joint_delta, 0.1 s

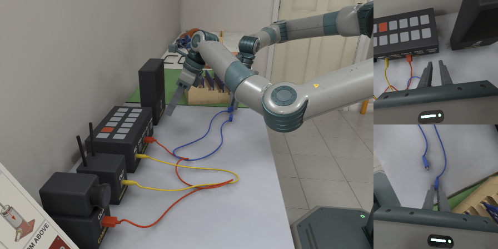R joints 69 49 -81 116 -109 70 10, 579 -176 23, 19 28 -94, 84 -55 1, 11. L joints 67 15 -56 80 -140 93 48, 804 84 107, 45 0 -89, 0 -100 0, 21. Torso joints 666. Base. Camera 617 1048 533, 12 -89 -44, -99 -13 0

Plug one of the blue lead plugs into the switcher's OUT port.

R525501514509526521499489 L501500500500501501500515 B500500500
